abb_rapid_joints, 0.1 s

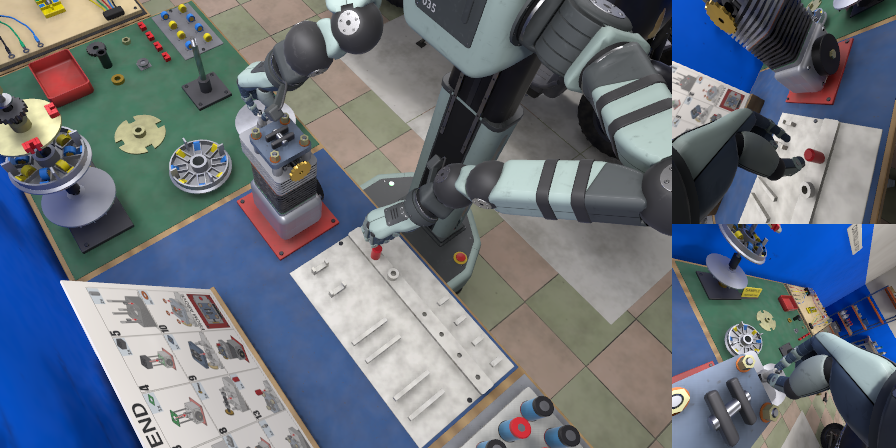R joints 134 -17 47 90 77 -34 64, 474 -63 251, 0 0 -100, 34 -94 0, 1, tips 14 29 103, 13 48 105, 5 38 53, -8 37 47. L joints 111 61 37 135 21 34 -71, 388 190 91, 0 0 -100, -87 49 0, 16, tips 13 -20 104, 13 -59 106, 5 -37 63, -8 -34 55. Torso joints 825. Base. Camera 723 452 880, -31 -37 -88, -80 59 4
T_ROB_R: MoveAbsJ [133.8,-17.0,46.9,89.9,77.2,-33.6,64.0], vmax, fine, tool0;
T_ROB_R: g_MoveTo 1.2;
T_ROB_R: Set_thumb [13.7,29.5,103.4];
T_ROB_R: Set_index [13.4,48.4,104.8];
T_ROB_R: Set_middle [5.4,38.2,52.7];
T_ROB_R: Set_ring [-8.2,36.5,47.0];
T_ROB_L: MoveAbsJ [111.0,61.2,36.9,135.0,21.3,33.7,-70.5], vmax, fine, tool0;
T_ROB_L: g_MoveTo 15.7;
T_ROB_L: Set_thumb [12.9,-19.7,104.3];
T_ROB_L: Set_index [13.1,-59.4,105.6];
T_ROB_L: Set_middle [5.2,-36.7,62.8];
T_ROB_L: Set_ring [-8.1,-34.2,55.2];
Set_torso [824.9];
Set_base [0.0,0.0,0.0];

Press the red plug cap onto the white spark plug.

T_ROB_R: MoveAbsJ [133.9,-17.1,46.9,89.8,77.2,-33.6,63.8], vmax, fine, tool0;
T_ROB_R: g_MoveTo 0.0;
T_ROB_R: Set_thumb [14.4,34.5,101.9];
T_ROB_R: Set_index [13.9,42.9,102.8];
T_ROB_R: Set_middle [5.3,38.2,52.6];
T_ROB_R: Set_ring [-8.2,36.6,47.1];
T_ROB_L: MoveAbsJ [111.0,61.4,36.9,135.0,21.2,33.6,-70.7], vmax, fine, tool0;
T_ROB_L: g_MoveTo 15.5;
T_ROB_L: Set_thumb [13.5,-19.4,104.2];
T_ROB_L: Set_index [13.0,-59.4,105.6];
T_ROB_L: Set_middle [5.1,-36.4,63.4];
T_ROB_L: Set_ring [-8.0,-34.2,55.3];
Set_base [-0.1,0.1,0.0];
